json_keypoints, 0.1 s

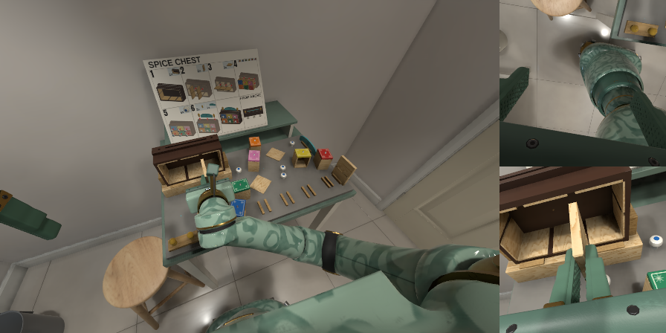R 485 20 946, 91 8 -40, 8 -100 -1, 8. L 307 275 1125, 0 0 -100, 0 -100 0, 110. Base. Head -16 48. Camera 152 -21 1346, 64 -18 -74, -27 -96 0
{"right": {"points": [375.7, 10.5, 993.9, 484.2, 33.8, 946.3, 486.5, 6.0, 946.1]}, "left": {"points": [307.1, 275.0, 1245.3, 307.3, 209.7, 1125.5, 306.8, 339.7, 1125.2]}, "base": [0.0, 0.0, 0.000], "head": [-0.274, 0.840]}

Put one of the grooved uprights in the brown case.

{"right": {"points": [379.2, 10.7, 994.4, 488.0, 30.2, 946.8, 489.7, 10.2, 946.7]}, "left": {"points": [307.0, 274.9, 1245.3, 307.2, 209.7, 1125.4, 306.8, 339.7, 1125.2]}, "base": [-0.1, 0.1, 0.000], "head": [-0.271, 0.840]}
